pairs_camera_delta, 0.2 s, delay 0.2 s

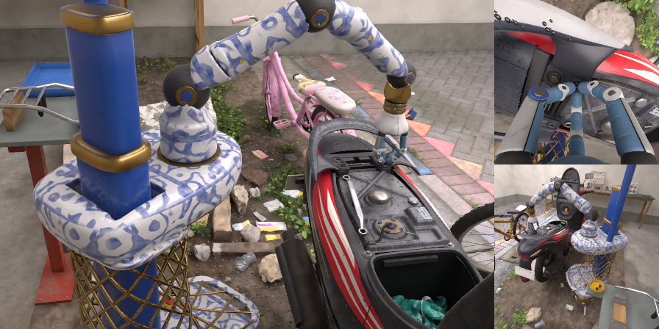R 391 -16 1393, -4 87 49, 13 49 -86, 6, tips 0 -11 145, 10 6 146, -9 5 146. Base. Camera 705, 3 -87 -49

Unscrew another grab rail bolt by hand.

position x=+0 y=+1 z=+1 rotation rx=+1.9 ry=-48.6 rz=-27.0 grip=-6 thumb thumb_x=+0 thumb_y=+8 thumb_z=-4 index index_x=-12 index_y=-9 index_z=-7 middle middle_x=+10 middle_y=-6 middle_z=-6 | base forward=+0 left=+0 turn_left=+0.0
